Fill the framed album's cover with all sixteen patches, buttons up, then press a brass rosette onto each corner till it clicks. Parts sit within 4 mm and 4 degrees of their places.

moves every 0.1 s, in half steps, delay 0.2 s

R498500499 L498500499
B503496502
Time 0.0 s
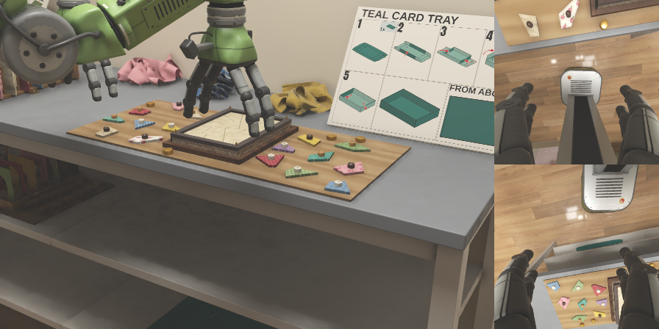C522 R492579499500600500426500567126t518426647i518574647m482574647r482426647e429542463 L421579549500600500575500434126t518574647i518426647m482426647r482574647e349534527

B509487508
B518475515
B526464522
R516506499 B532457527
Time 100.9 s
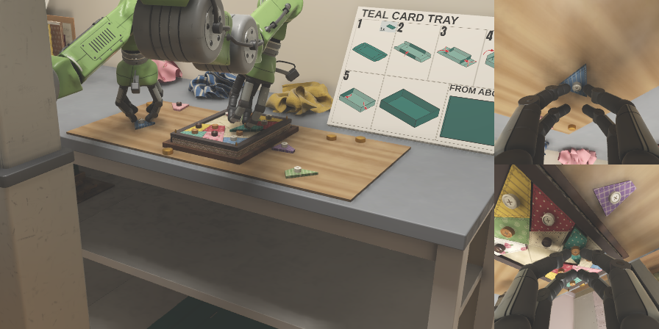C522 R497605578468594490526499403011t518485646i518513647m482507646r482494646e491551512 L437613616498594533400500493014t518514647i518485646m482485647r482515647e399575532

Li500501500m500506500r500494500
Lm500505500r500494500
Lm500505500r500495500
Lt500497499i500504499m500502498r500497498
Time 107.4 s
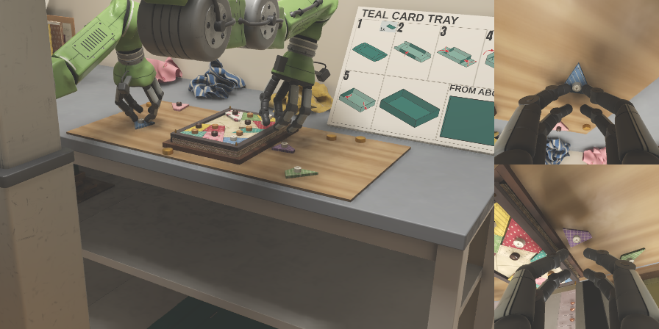C522 R517604568472594480557500418021t518481646i518518647m482518647r482482646e499541513 L438613616506594533402500519014t518514647i518484647m482488647r482512647e397575531

Lt500501500i500501500m500505500r500495500
Lt500497499i500503499m500502499r500498499
Lt500495499i500504498m500502498r500498498
hold
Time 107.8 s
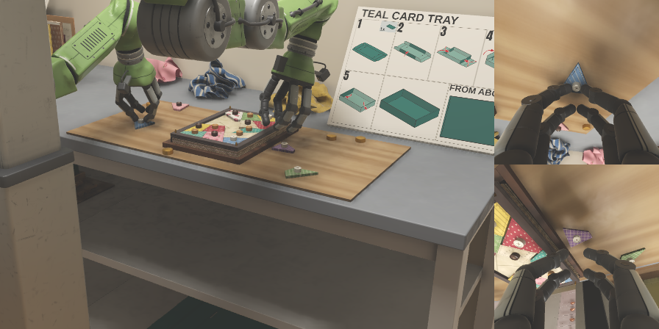C522 R517604568472594480557500418021t518481646i518518647m482518647r482482646e499541513 L438613616506594533402500519012t518514647i518486647m482493647r482507647e397575531

L498502499
L501496498i500504499
L504484497500502500500t500497499
L511470496500506500500
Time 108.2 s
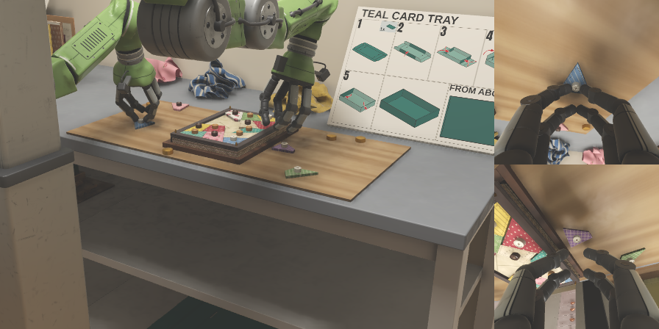C522 R517604568472594480557500418021t518481646i518518647m482518647r482482646e499541513 L438613616506594533402500519011t518512647i518485646m482493646r482507646e397575531

L532462494500516500500
L560462488500528500500
L590464485500538500500
L613468481500544500500
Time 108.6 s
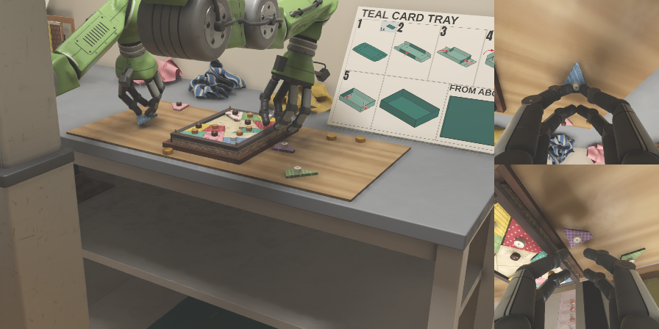C522 R517604568472594480557500418021t518481646i518518647m482518647r482482646e498541513 L443606615509594532404500527008t518511646i518487646m482493646r482507646e400574534

L623478479500544500500
L624490477501544498500
L614496479499544497500
L598500480499544497500
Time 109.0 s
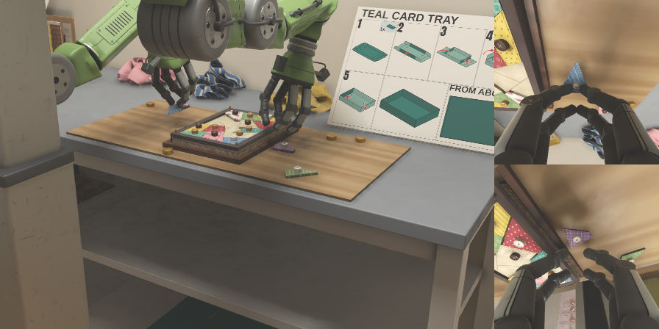C522 R517604568472594480557500418021t518481646i518518647m482518647r482482646e498541513 L471601610519594528419499559008t518511646i518487646m482493646r482507646e409571540

L573504485501538498500
L548508489501530498500
L526510493499518497500
L511508496499510497500
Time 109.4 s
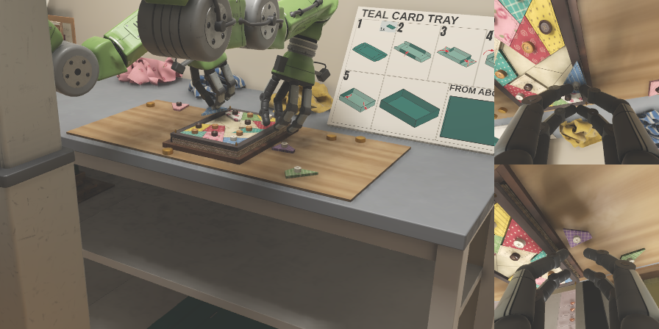C522 R517604568472594480557500418021t518481646i518518647m482518647r482482646e498541512 L487602606525594522437499577008t518511646i518487646m482493646r482507646e417568544

hold
hold
hold
L498500499
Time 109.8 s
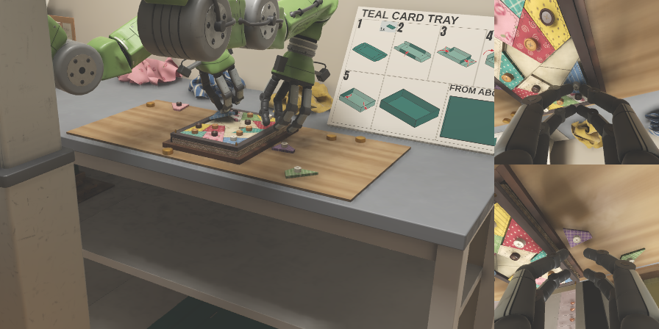C522 R517604568472594480557500418021t518481646i518518647m482518647r482482646e498541512 L489603606528594520442500582008t518511646i518487646m482493646r482507646e417568544

R499500497 L498500499502500501500
R499504497 L501500498504500509500
R499510497 L503500495507500517500
R499520497 L505500494511498523500
